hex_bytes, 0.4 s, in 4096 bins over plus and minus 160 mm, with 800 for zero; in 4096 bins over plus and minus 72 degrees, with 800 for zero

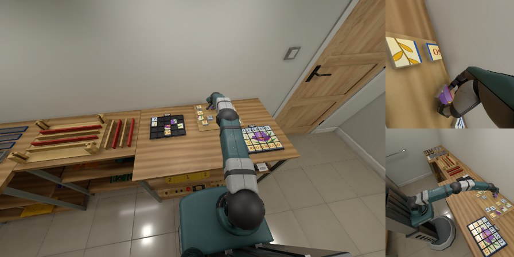R 167 769 867, 34 93 16, -44 0 90, 25, tips 15 18 125, 15 74 126, 6 43 74. Base. Head -8 51. Camera 796, 0 78 63, 100 0 0

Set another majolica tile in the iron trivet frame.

7E47F972C80583D843E6280584E7F28077B27F08038017D1800800800800800
